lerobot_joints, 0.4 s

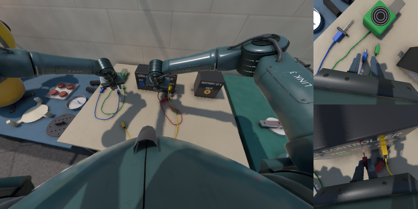R joints 93 15 -110 88 -113 70 -85, 548 -51 62, 41 -10 -91, -25 -97 -1, 13. L joints 99 31 -124 85 -106 54 -101, 598 204 48, 41 10 -91, 25 -97 1, 30. Torso joints 417. Base. Head -4 52. Camera 104 -6 488, 62 -5 -79, -7 -100 0
{"right_j1.pos": 92.6, "right_j2.pos": 15.4, "right_j3.pos": -110.2, "right_j4.pos": 88.0, "right_j5.pos": -113.0, "right_j6.pos": 70.4, "right_j7.pos": -85.2, "right_grip.pos": 12, "left_j1.pos": 98.8, "left_j2.pos": 30.5, "left_j3.pos": -123.5, "left_j4.pos": 84.7, "left_j5.pos": -106.1, "left_j6.pos": 53.7, "left_j7.pos": -101.2, "left_grip.pos": 27, "t1.pos": 417.0, "forward.pos": 0.0, "left.pos": 0.0, "turn_left.pos": 0.0, "pan.pos": -4.2, "tilt.pos": 51.8}

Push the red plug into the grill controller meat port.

{"right_j1.pos": 92.3, "right_j2.pos": 15.1, "right_j3.pos": -110.0, "right_j4.pos": 85.0, "right_j5.pos": -112.3, "right_j6.pos": 69.6, "right_j7.pos": -87.7, "right_grip.pos": 0, "left_j1.pos": 98.7, "left_j2.pos": 30.4, "left_j3.pos": -123.5, "left_j4.pos": 84.5, "left_j5.pos": -106.0, "left_j6.pos": 53.7, "left_j7.pos": -101.3, "left_grip.pos": 27, "t1.pos": 417.0, "forward.pos": 0.1, "left.pos": 0.0, "turn_left.pos": 0.0, "pan.pos": -4.2, "tilt.pos": 51.8}
